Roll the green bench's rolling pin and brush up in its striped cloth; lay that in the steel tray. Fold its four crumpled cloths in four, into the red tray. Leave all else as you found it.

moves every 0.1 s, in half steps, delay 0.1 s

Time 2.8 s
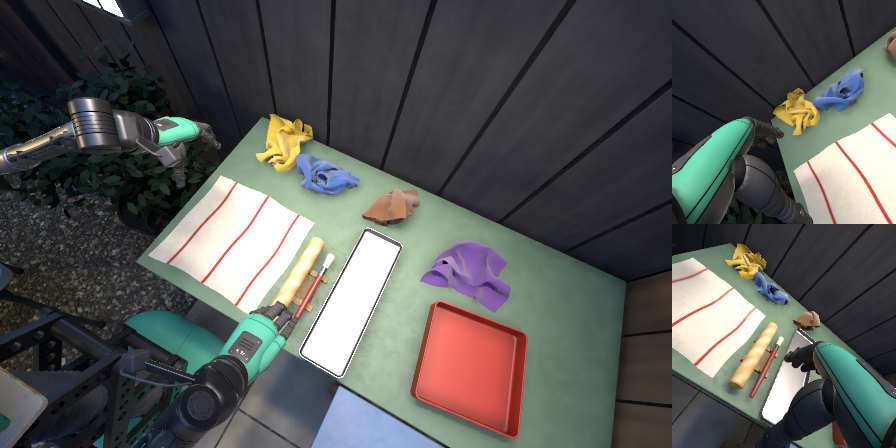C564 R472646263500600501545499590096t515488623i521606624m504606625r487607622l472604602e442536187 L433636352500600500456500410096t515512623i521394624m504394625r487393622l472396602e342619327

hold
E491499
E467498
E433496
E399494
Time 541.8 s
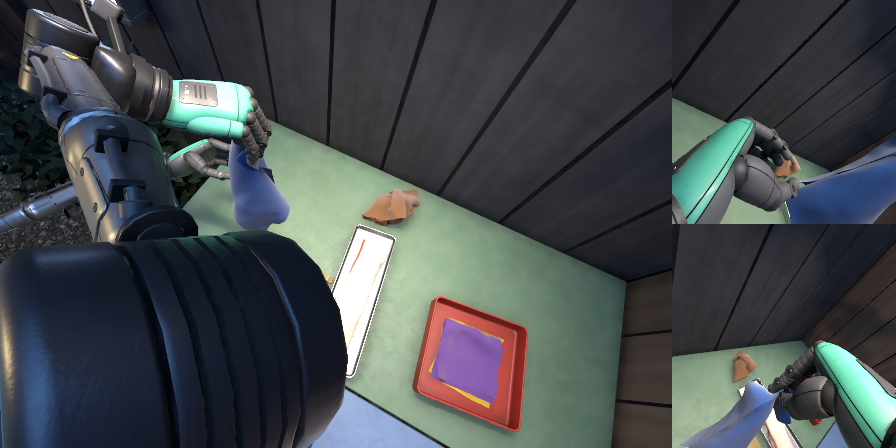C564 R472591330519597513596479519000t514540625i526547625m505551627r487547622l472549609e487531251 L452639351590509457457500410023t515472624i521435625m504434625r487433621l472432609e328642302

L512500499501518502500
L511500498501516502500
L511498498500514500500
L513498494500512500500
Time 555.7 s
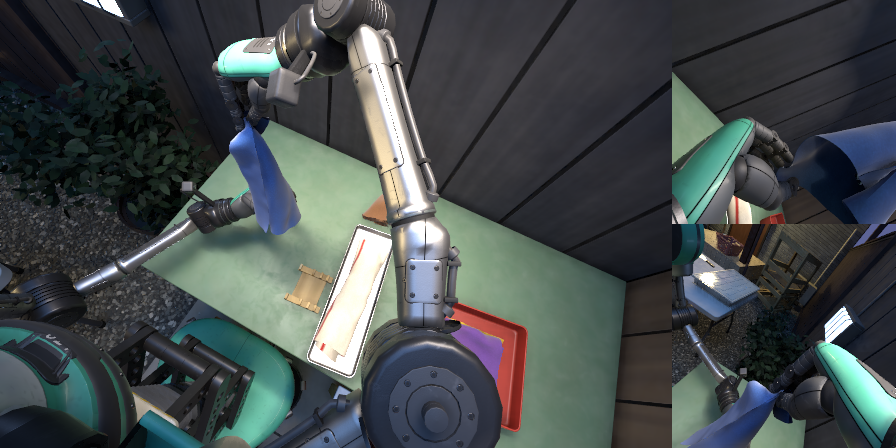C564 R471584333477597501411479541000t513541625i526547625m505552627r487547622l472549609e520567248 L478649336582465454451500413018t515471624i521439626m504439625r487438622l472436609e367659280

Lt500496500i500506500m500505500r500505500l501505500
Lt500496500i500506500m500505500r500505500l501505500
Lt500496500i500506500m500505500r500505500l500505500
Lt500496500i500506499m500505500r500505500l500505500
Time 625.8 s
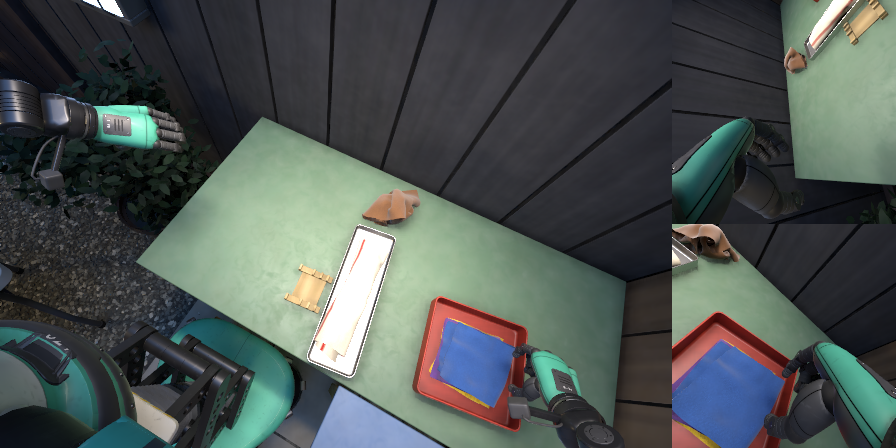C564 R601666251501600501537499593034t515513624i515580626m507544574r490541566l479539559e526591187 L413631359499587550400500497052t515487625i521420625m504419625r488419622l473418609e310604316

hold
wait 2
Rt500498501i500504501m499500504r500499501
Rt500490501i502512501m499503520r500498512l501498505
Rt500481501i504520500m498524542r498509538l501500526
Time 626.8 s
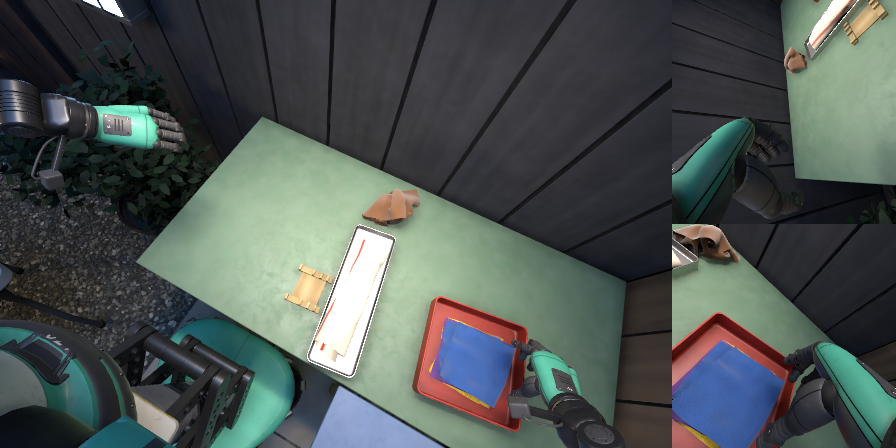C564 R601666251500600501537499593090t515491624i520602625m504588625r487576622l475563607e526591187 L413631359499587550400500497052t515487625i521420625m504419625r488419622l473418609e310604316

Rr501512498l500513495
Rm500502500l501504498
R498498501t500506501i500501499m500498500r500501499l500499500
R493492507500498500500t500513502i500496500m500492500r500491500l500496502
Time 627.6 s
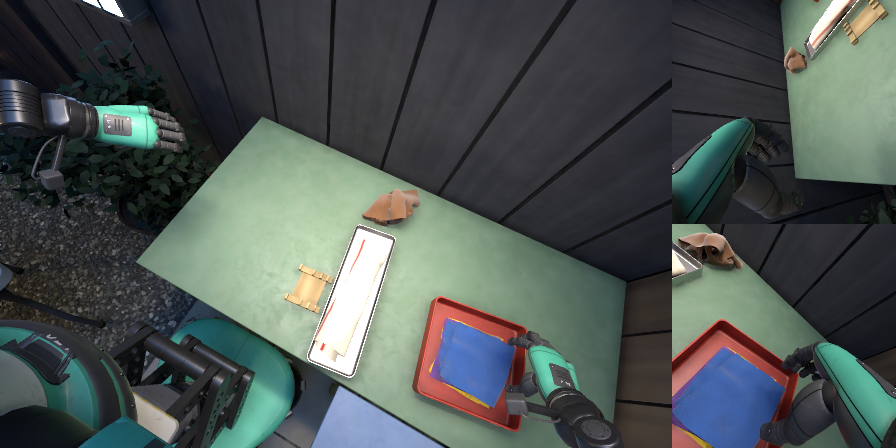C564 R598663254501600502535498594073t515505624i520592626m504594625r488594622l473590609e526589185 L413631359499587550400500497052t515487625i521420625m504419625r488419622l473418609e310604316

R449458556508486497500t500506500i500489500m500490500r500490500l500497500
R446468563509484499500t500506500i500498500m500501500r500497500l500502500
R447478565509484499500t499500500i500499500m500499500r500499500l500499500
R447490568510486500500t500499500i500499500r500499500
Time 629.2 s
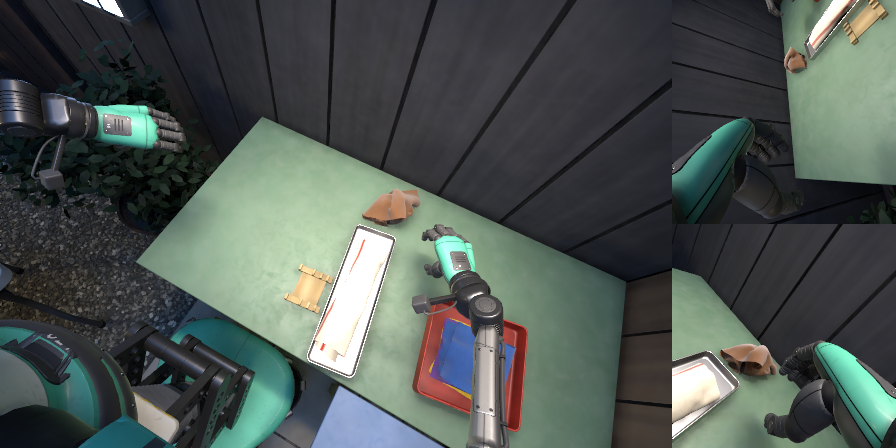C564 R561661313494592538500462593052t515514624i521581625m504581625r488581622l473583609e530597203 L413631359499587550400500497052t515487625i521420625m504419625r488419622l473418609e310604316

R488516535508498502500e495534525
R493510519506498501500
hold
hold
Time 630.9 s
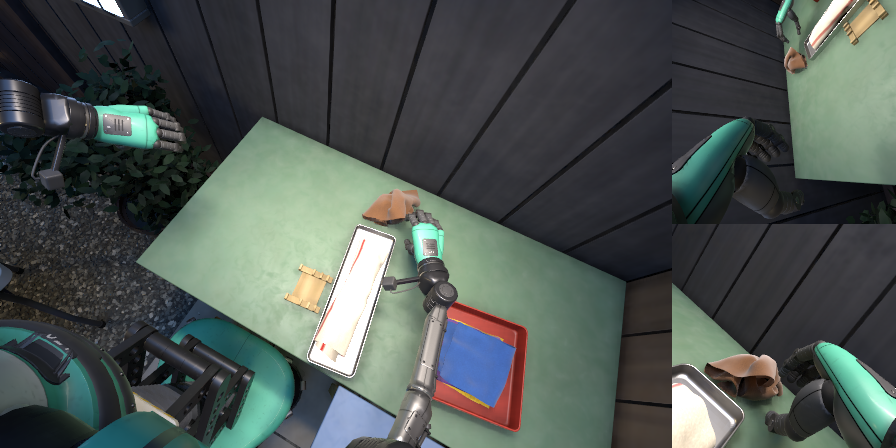C564 R558679334498581559506442581047t515516624i521577625m504578625r488578622l473581609e520626218 L413631359499587550400500497052t515487625i521420625m504419625r488419622l473418609e310604316

R496510519e480524516
R498506508502502499500e490514510
Re497504502
R500500500
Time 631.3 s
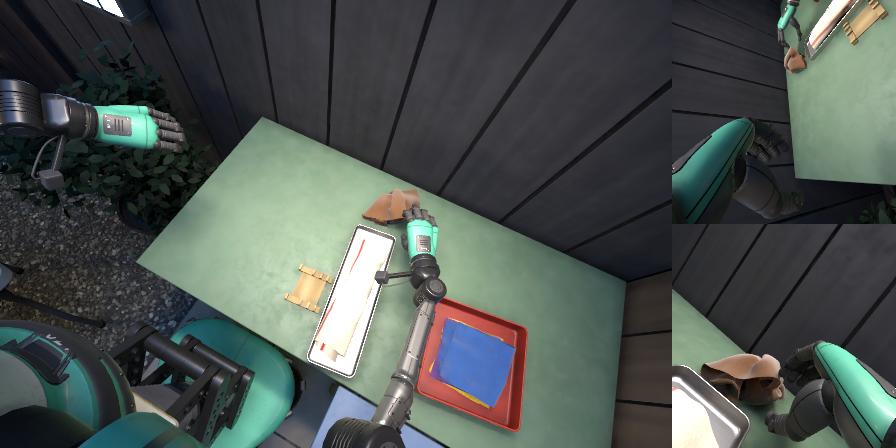C564 R557682338501579561508439579047t515516624i521577625m504578625r488578622l473581609e516632222 L413631359499587550400500497052t515487625i521420625m504419625r488419622l473418609e310604316

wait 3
R500498500
hold
R500496500
hold
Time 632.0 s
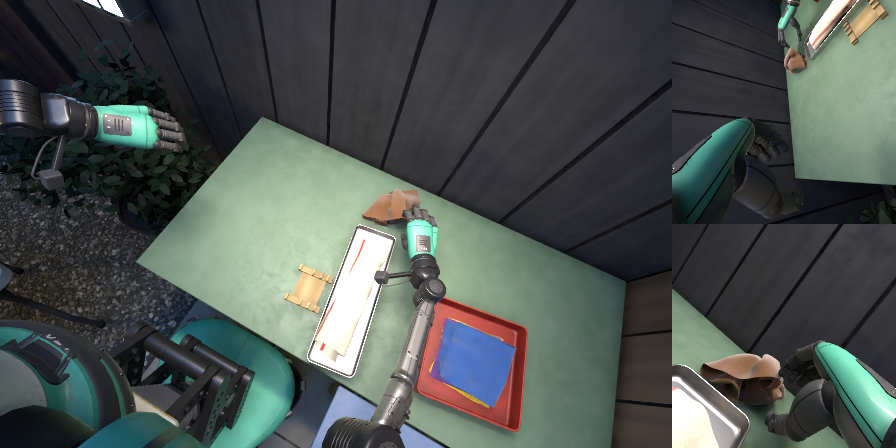C564 R557682338501579562508439579047t515516624i521577625m504578625r488578622l473581609e516632222 L413631359499587550400500497052t515487625i521420625m504419625r488419622l473418609e310604316

hold
hold
R499498506
R498496511
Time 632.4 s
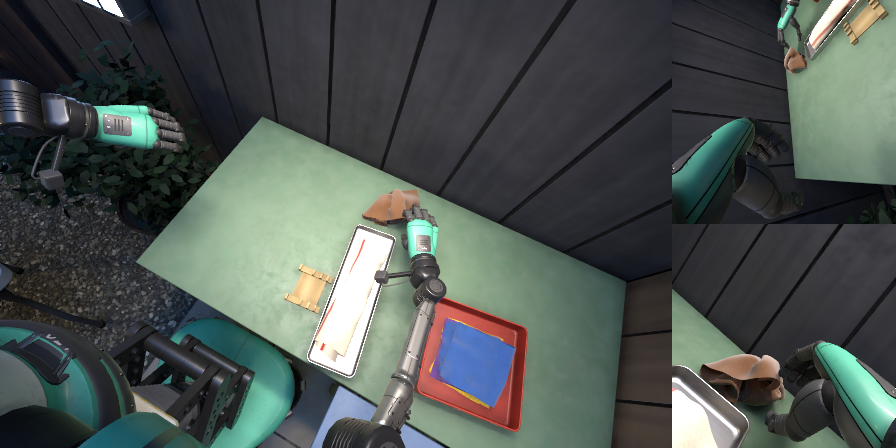C564 R557682338501579562508439579047t515516624i521577625m504578625r488578622l473581609e516632222 L413631359499587550400500497052t515487625i521420625m504419625r488419622l473418609e310604316

R494494516
R492496520
R492496527e487510523
R493496529501500502500e483514528
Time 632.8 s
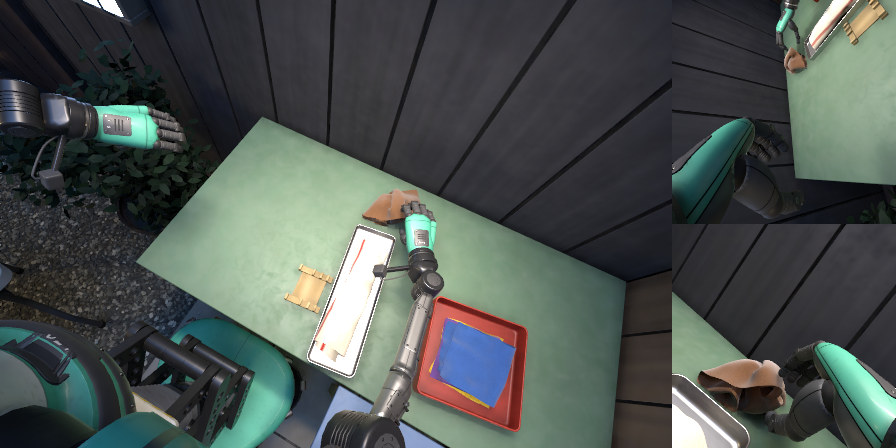C564 R556681342501579562508439579047t515516624i521577625m504578625r488578622l473581609e516631224 L413631359499587550400500497052t515487625i521420625m504419625r488419622l473418609e310604316

R492500527
R492500524
R495500521
R497500514
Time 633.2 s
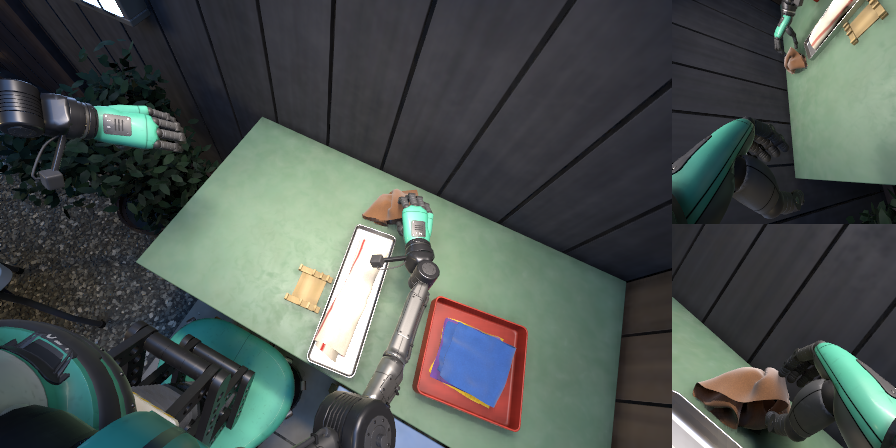C564 R554681348500578562508438578047t515516624i521577625m504578625r488578622l473581609e513633230 L413631359499587550400500497052t515487625i521420625m504419625r488419622l473418609e310604316

R499500506
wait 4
R500500500
hold
hold
hold
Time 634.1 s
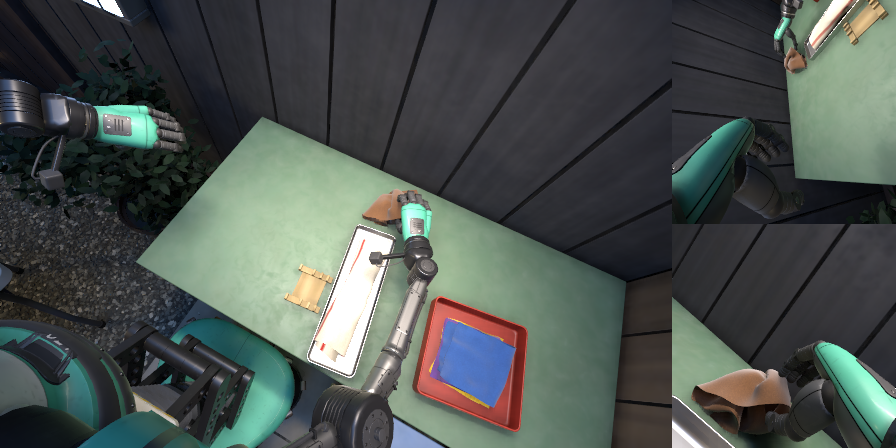C564 R554681349500578562508438578047t515516624i521577625m504578625r488578622l473581609e513633232 L413631359499587550400500497052t515487625i521420625m504419625r488419622l473418609e310604316

Rt500505500i500495500m500495500r500495500l500495500
hold
Ri500495500m500495500r500494500l500495500
Rt500504500i500495500m500495500r500494500l500495500
Rt500504500i500495500m500495500r500494500l500495500
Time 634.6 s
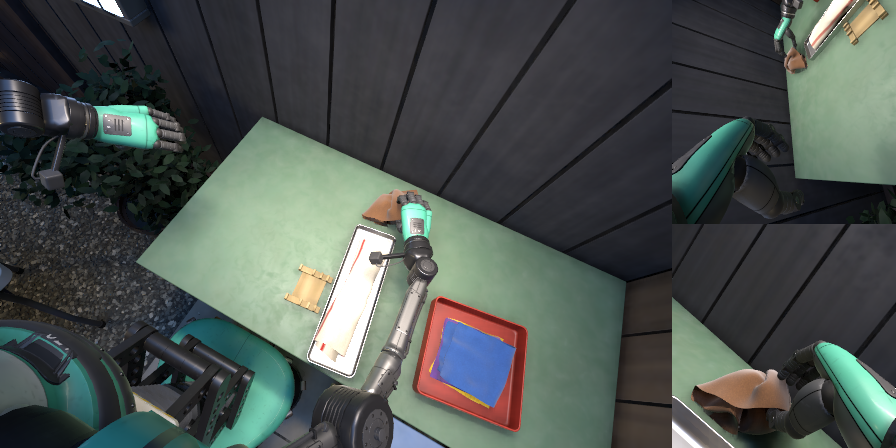C564 R554681349501578562508438578038t515520624i521573625m504573625r488573622l473576609e513633232 L413631359499587550400500497052t515487625i521420625m504419625r488419622l473418609e310604316

Rt500504500i500495500m500495500r500494500l500495500
Rt500504500i500495500m500495500r500494500l500495500
Rt500504500i500495500m500495500r500494500l500495500
Rt500505500i500495500m500495500r500494500l500495500
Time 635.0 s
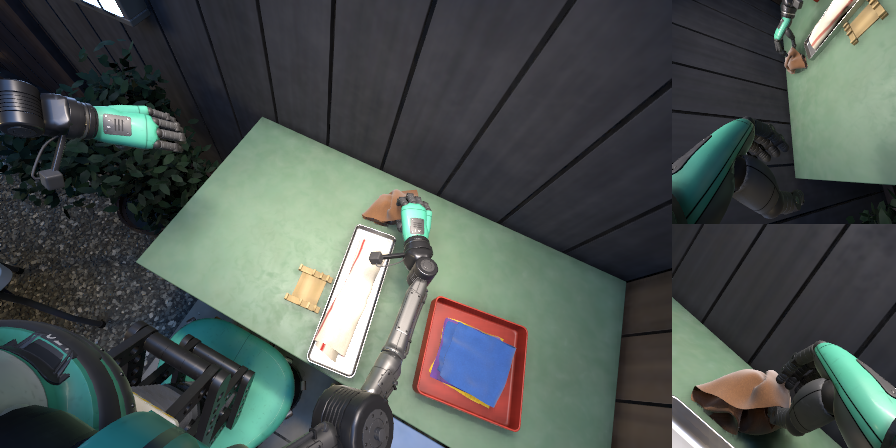C564 R554681349501578562508438578026t515525624i521566625m504566625r488565622l472568609e513633232 L413631359499587550400500497052t515487625i521420625m504419625r488419622l473418609e310604316

Rt500505500i500495500m500495500r500494500l500495500
Rt500505500i500495500m500495500r500494500l500495500
Rt500505500i500495500m500495500r500494499l500495500
Rt500505500i500495500m500495500r500494499l500495500
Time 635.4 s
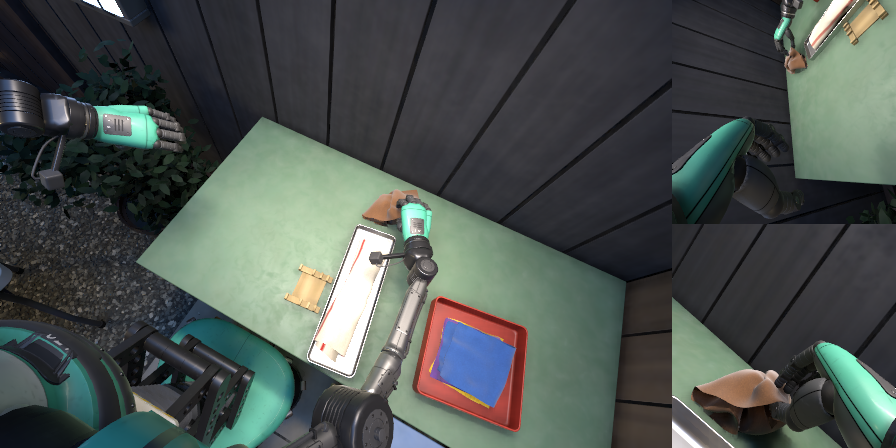C564 R554681349501578562508438578013t515531625i521559626m504560625r488557622l472562609e513633232 L413631359499587550400500497052t515487625i521420625m504419625r488419622l473418609e310604316

Rt500505500i500494500m500495500r500494500l500495500
Rt500505500i500494500m500495500l500495500
Rt500505500i500494500m500495500r500495500l500495500
Rt500505500i500494499m500495500l500495500
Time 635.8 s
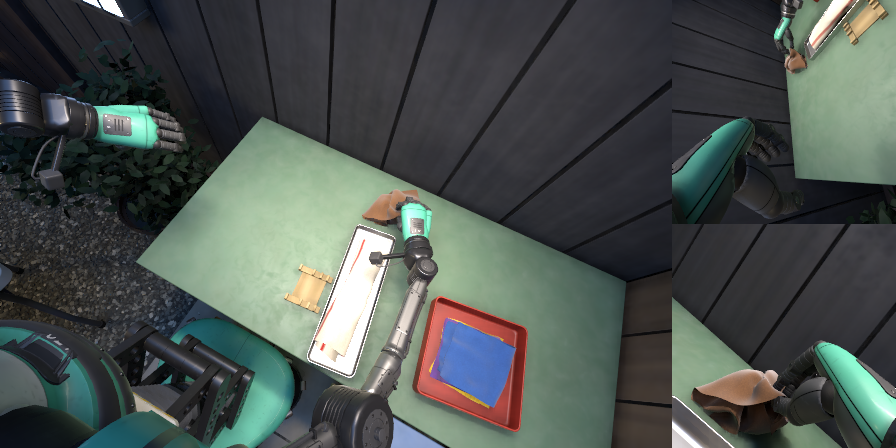C564 R554681349501578562508438578001t515537625i521553626m504553626r488550622l472556609e513633232 L413631359499587550400500497052t515487625i521420625m504419625r488419622l473418609e310604316

Rt500506500i500495499m500494500l501494500
Rt500507500
Rt500508499
Rt501511496i499493497m500497498
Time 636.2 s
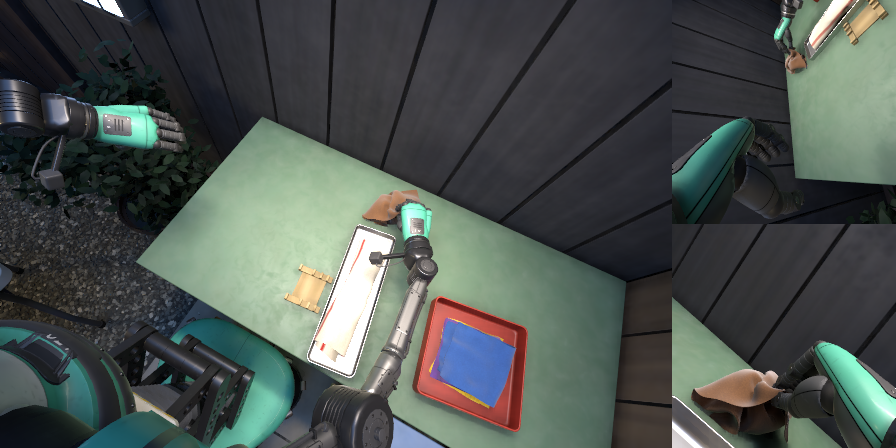C564 R554681349501578562508438578000t515539626i522551626m504549626r488547622l473549609e513633232 L413631359499587550400500497052t515487625i521420625m504419625r488419622l473418609e310604316

Rt501519492i498488495m500494496
Rt502526489i498484494m501492496
Rt502525489
hold
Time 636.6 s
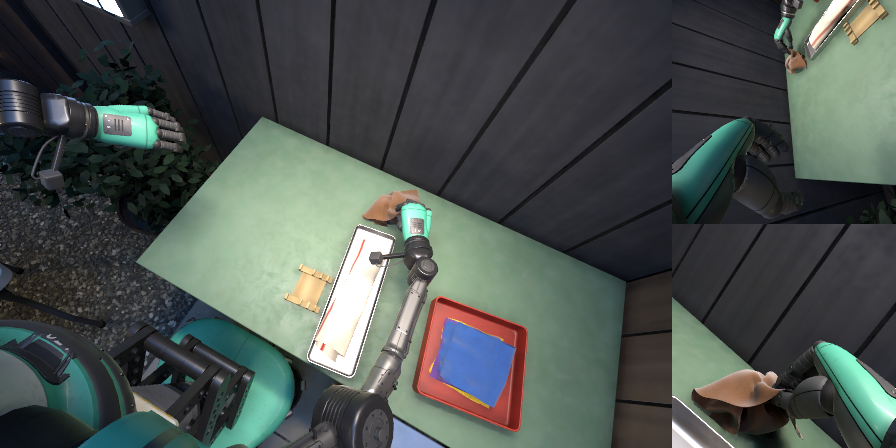C564 R554681349501578562508438578000t516541625i523550626m504548626r488547622l473549609e513633232 L413631359499587550400500497052t515487625i521420625m504419625r488419622l473418609e310604316

hold
Rm500493496
hold
hold
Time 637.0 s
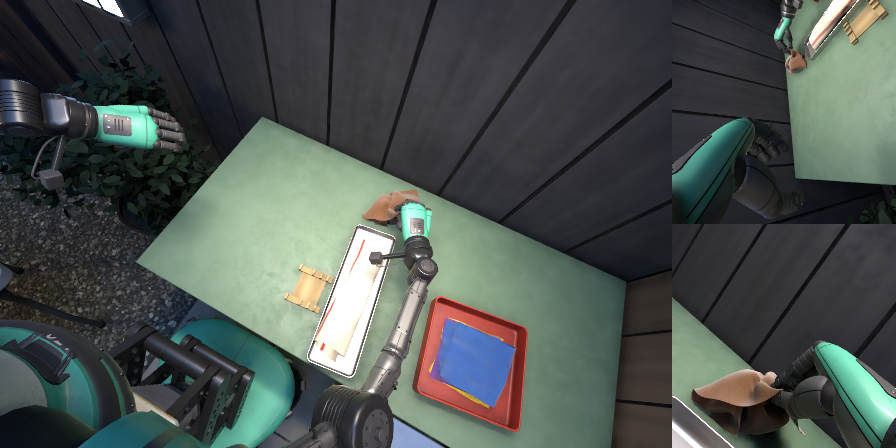C564 R554681349501579562508438578000t516542625i524550626m504548626r488547622l473549609e513633232 L413631359499587550400500497052t515487625i521420625m504419625r488419622l473418609e310604316

hold
hold
R500488500499500498500
R497474499
R494456502497498499500
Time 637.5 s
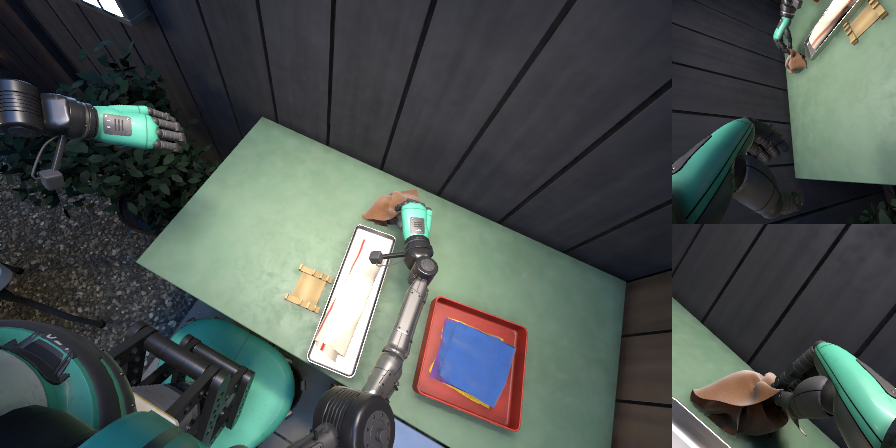C564 R554679349501579562508438578000t516542625i524550626m503548626r488547622l473549609e513633232 L413631359499587550400500497052t515487625i521420625m504419625r488419622l473418609e310604316

R491446501494496502500
R488432503493496500500
R486424505493496500500
R483420504493496500500e543422485
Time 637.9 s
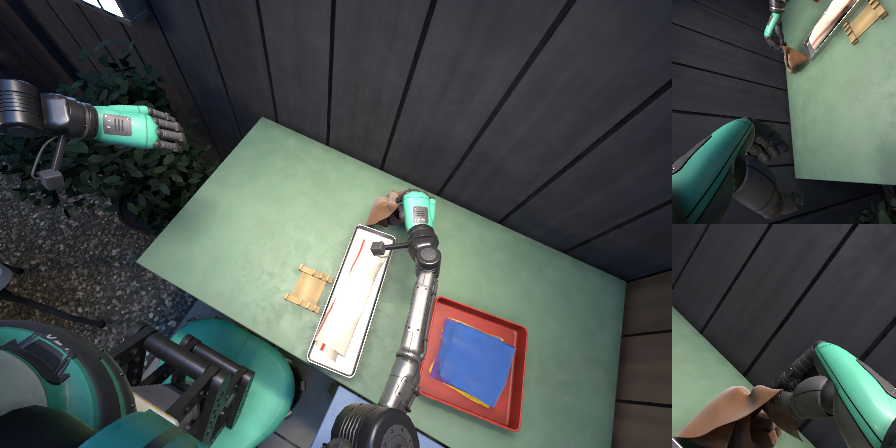C564 R552667349500581559506441581000t516542625i524550626m503548626r488547622l473549609e519626227 L413631359499587550400500497052t515487625i521420625m504419625r488419622l473418609e310604316

R481422503491498501500e541414489
R479422505490500500500
R474424508490500500500
R472422509491500501500
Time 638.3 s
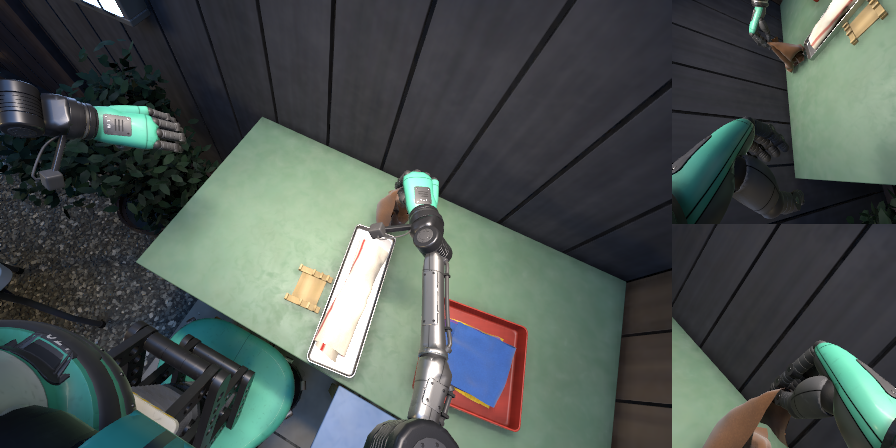C564 R548651351500584554505446584000t516542625i524550626m503548626r488547622l473549609e527609225 L413631359499587550400500497052t515487625i521420625m504419625r488419622l473418609e310604316

R470424509491500501500
R468424507490500500500
R467426508490500500500
R463428510493502500500e501446504
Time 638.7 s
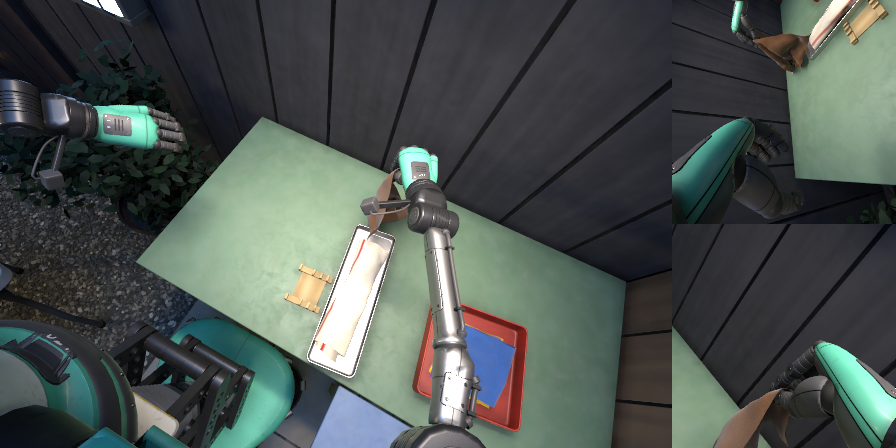C564 R541636352500587549504451587000t516542625i524550626m503548626r488547622l473549609e530594225 L413631359499587550400500497052t515487625i521420625m504419625r488419622l473418609e310604316

R459430511494502499500
R455430511494502499500
R452432511494504499500
R449432513494504499500
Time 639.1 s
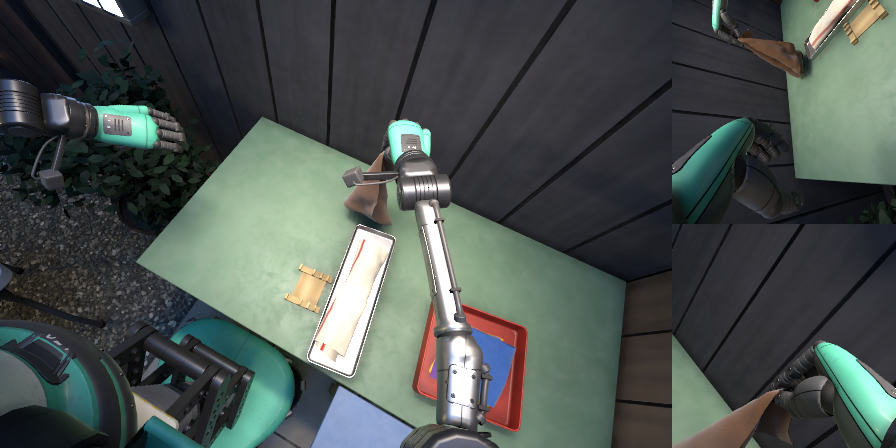C564 R533621354501589545505455589000t516542625i524550626m503548626r488547622l473549609e530585227 L413631359499587550400500497052t515487625i521420625m504419625r488419622l473418609e310604316

R446434513496504498500
R442440510496502498500
R441444509494502499500
R441446506494504499500
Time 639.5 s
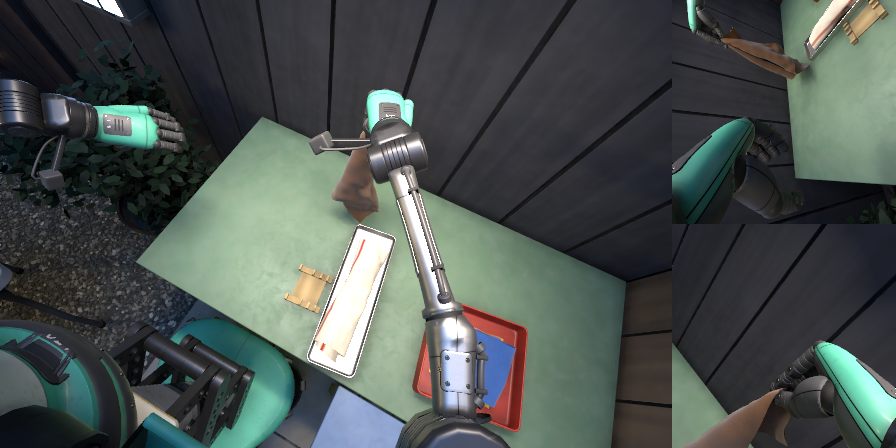C564 R521609357503591542506458590000t516542625i524550626m503548626r488547622l473549609e529579230 L413631359499587550400500497052t515487625i521420625m504419625r488419622l473418609e310604316

R440450504e489470520
R434454499497502499500e489470520
R429456495497502499500e490472517
R427460489497504499500e490476517
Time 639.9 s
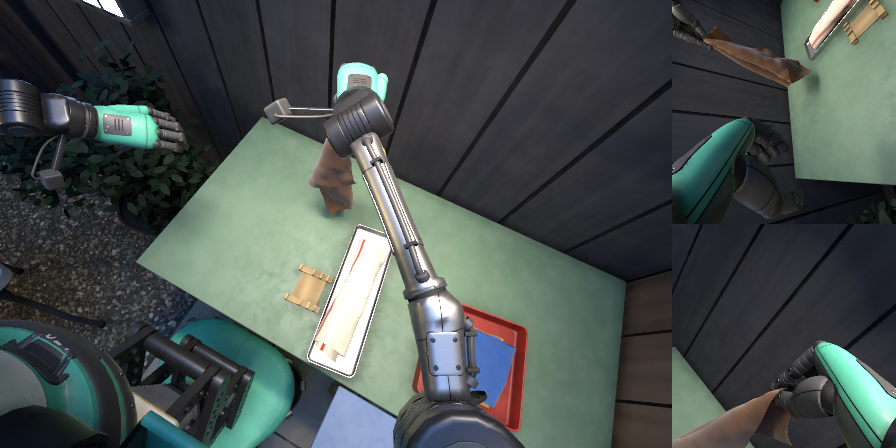C564 R508599357504592540508460591000t516542625i524550626m503548626r488547622l473549609e527574234 L413631359499587550400500497052t515487625i521420625m504419625r488419622l473418609e310604316

R426460487e488474518
R426468483496502501500e488476515
R426472480e489476512
R427478475498504501500
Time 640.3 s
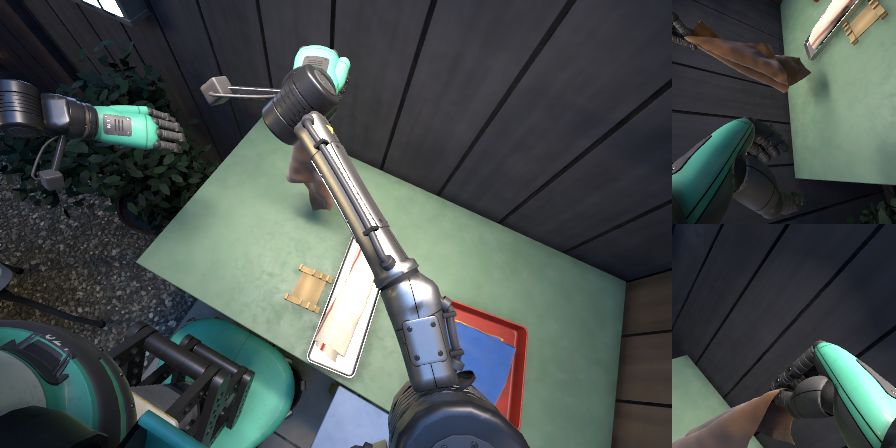C564 R495592355505592538510462592000t516542625i524550626m503548626r488547622l473549609e525569237 L413631359499587550400500497052t515487625i521420625m504419625r488419622l473418609e310604316

R429482471
R435486469500504500500
R444488471500504500500
R457494476
